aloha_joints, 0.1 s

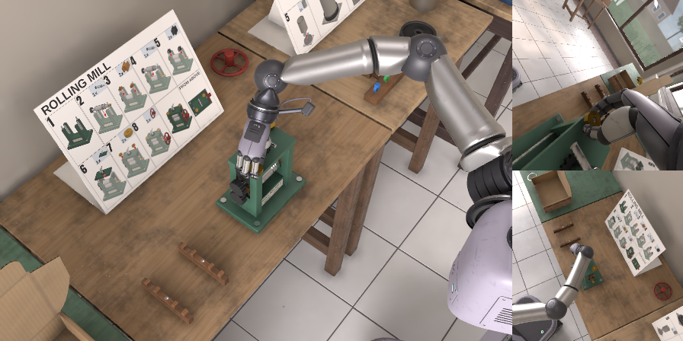R joints 120 50 52 80 -36 -63 -68, 534 -184 191, 0 -2 -100, 19 98 -2, 22, tips 12 23 104, 18 57 105, 3 58 105, -11 53 102. Torso joints 733. Base. Camera 350 570 1241, 14 -57 -81, -97 -24 0
[2.093, 0.876, 0.915, 1.398, -0.624, -1.107, -1.186, 0.27, 0.012, 0.023, 0.104, 0.018, 0.057, 0.105, 0.003, 0.058, 0.105, -0.011, 0.053, 0.102, 0.733, 0.000, 0.000, 0.000]

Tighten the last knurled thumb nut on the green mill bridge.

[2.341, 0.934, 0.669, 1.696, -0.876, -0.706, -0.479, 0.08, 0.016, 0.050, 0.093, 0.017, 0.037, 0.098, 0.003, 0.047, 0.101, -0.011, 0.051, 0.102, 0.733, 0.000, 0.000, 0.000]
